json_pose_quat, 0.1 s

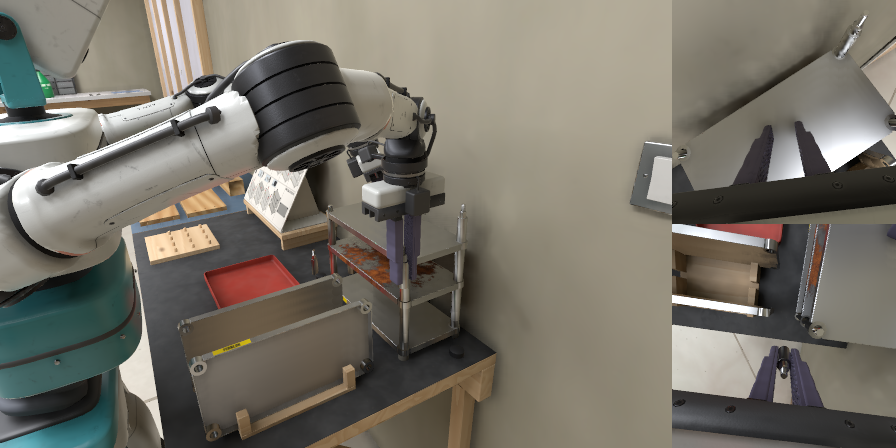R 548 -182 235, 1 0 -100, 100 3 1, 18. L 658 14 249, 32 -14 -94, -39 -92 0, 34. Base. Camera 192 -678 582, 39 84 -38, 89 -44 -5
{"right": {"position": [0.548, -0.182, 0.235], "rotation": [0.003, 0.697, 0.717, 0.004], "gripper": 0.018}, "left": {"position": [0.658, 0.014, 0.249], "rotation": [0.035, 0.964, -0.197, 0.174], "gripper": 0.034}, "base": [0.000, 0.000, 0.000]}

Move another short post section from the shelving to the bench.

{"right": {"position": [0.540, -0.197, 0.185], "rotation": [0.000, 0.697, 0.717, 0.001], "gripper": 0.000}, "left": {"position": [0.660, 0.013, 0.234], "rotation": [0.036, 0.965, -0.198, 0.170]}}
